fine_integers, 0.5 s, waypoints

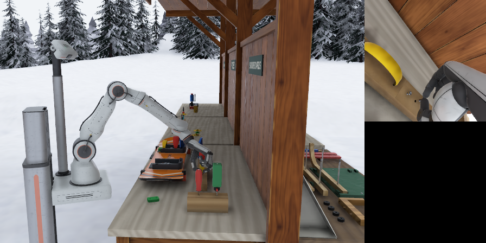R 695 -106 72, -11 -29 -95, 93 -36 0, 0, tips 25 53 155, 26 77 157, 9 62 97, -14 58 87, -30 57 79. Base. Camera 46 -1780 677, 30 94 -17, 95 -30 0
69525,-10551,7153,24228,16651,-3868,0,2453,5253,15486,2619,7731,15733,945,6197,9739,-1380,5783,8685,-3049,5672,7875,0,0,0

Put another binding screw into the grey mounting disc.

60195,5217,10776,21897,19254,-3563,51,2430,5495,15318,2714,7467,15586,941,6195,9724,-1391,5805,8653,-3005,5670,7873,-9,9,0
